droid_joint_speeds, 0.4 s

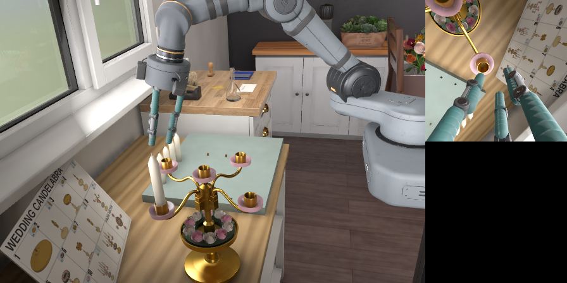R joints 31 -56 36 66 -22 75 12, 657 124 346, 24 9 -97, 13 98 12, 40. Torso joints 796. Camera 263 933 746, 27 -86 -43, -96 -27 -7

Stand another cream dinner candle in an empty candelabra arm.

[0.26, 0.22, 0.30, -0.01, 0.27, -0.37, -0.36, 0.69, 0.000]
